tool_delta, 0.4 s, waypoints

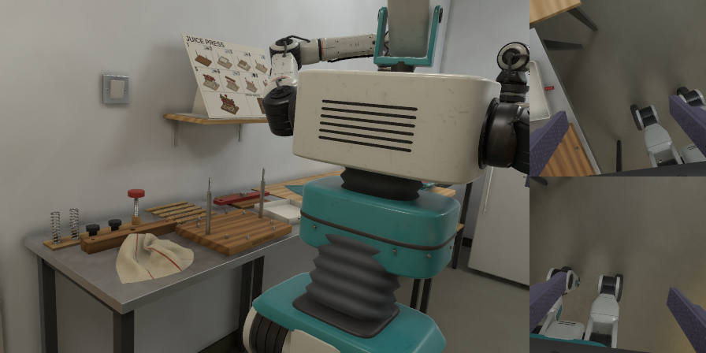R 535 156 911, 0 100 0, 78 0 -62, 128. L 346 103 1191, 0 100 0, 63 0 -78, 128. Base. Camera 450, 2 21 98, 100 -7 0

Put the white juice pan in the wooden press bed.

R500499500 L500499500500500500500 B524502600
